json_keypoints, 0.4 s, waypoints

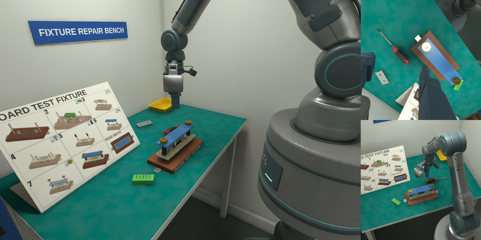R 473 -243 183, 0 0 -100, 0 100 0, 90. Base. Camera 421 526 483, 4 -90 -43, -100 -4 0
{"arm": {"points": [473.5, -242.9, 302.7, 473.0, -297.8, 182.7, 473.0, -187.8, 182.8]}, "base": [0.0, 0.0, 0.000]}

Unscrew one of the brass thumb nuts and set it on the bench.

{"arm": {"points": [473.0, -242.9, 302.7, 472.8, -297.8, 182.7, 472.8, -187.8, 182.8]}, "base": [7.6, -38.2, 0.206]}
